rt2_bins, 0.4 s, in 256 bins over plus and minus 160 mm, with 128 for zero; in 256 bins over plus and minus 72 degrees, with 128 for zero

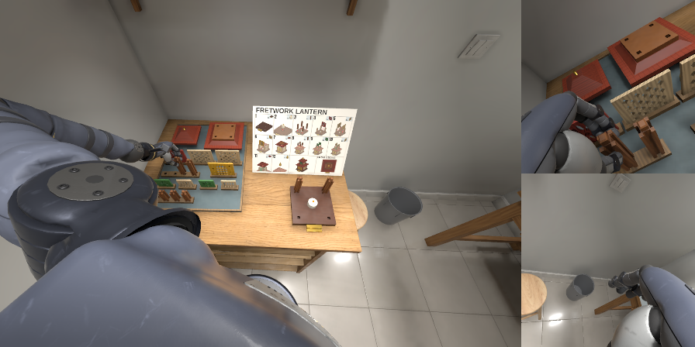R 530 -289 531, 0 0 -100, 100 0 0, 96, tips 15 -12 123, 21 106 124, 4 106 125, -13 107 122, -28 104 102. L 314 615 117, 11 -16 -98, -83 -56 0, 14, tips 15 -33 124, 23 -62 125, 6 -62 125, -10 -40 61, -21 -39 55. Base. Head 35 56. Camera 109 42 765, 46 32 -83, 58 -82 0

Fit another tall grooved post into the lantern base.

0 128 128 128 128 128 128 0 128 128 128 128 128 128 128 128 128 128 128 128 128 128 128 115 109 180 128 128 128 255 128 129 129 128 128 128 128 128 128 128 127 125 128 128 127 128 128 128 128 128
